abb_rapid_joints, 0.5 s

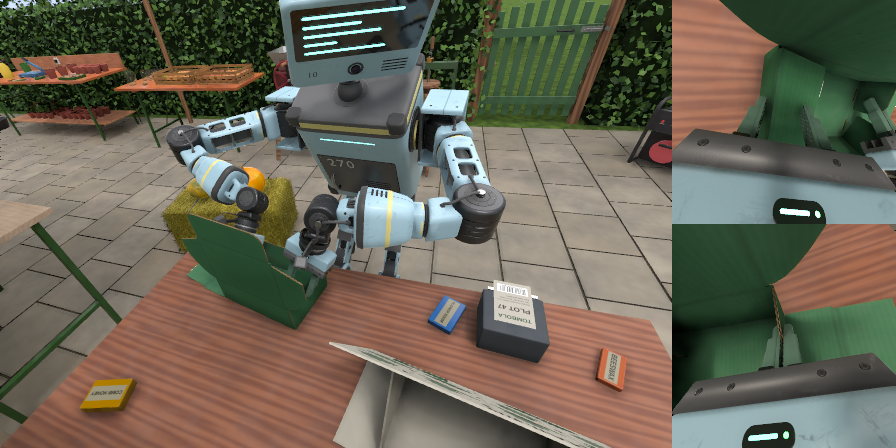R joints 120 48 -112 125 -151 71 -83, 542 -202 47, 71 -2 -70, -3 -100 0, 2. L joints 112 25 -86 100 74 -72 72, 538 16 81, 25 -29 -92, -12 -95 27, 48. Torso joints 369. Base. Camera 941 346 657, -70 -37 -62, -41 91 -9
T_ROB_R: MoveAbsJ [120.1,47.7,-111.8,125.3,-150.6,71.3,-83.3], vmax, fine, tool0;
T_ROB_R: g_MoveTo 2.1;
T_ROB_L: MoveAbsJ [112.5,24.9,-85.9,100.5,73.9,-72.0,71.7], vmax, fine, tool0;
T_ROB_L: g_MoveTo 47.8;
Set_torso [369.3];
Set_base [0.0,0.0,0.0];

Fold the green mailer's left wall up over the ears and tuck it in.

T_ROB_R: MoveAbsJ [120.2,48.0,-111.8,125.4,-150.9,71.3,-83.4], vmax, fine, tool0;
T_ROB_R: g_MoveTo 0.4;
T_ROB_L: MoveAbsJ [114.0,24.1,-87.3,101.0,72.4,-72.8,73.5], vmax, fine, tool0;
T_ROB_L: g_MoveTo 36.8;
Set_torso [367.5];
Set_base [0.0,-0.1,0.0];
